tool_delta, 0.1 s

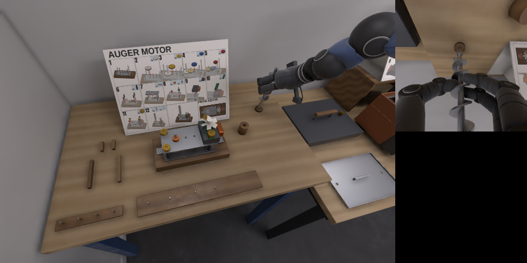R 292 469 577, -21 78 58, -97 -9 -24, 4, tips 0 -16 158, 15 11 160, -15 11 160. Base. Camera 588, 3 80 60, 100 -4 0

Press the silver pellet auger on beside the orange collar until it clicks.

R487506481500500500496t500506496i500494496m500496498 B500500500
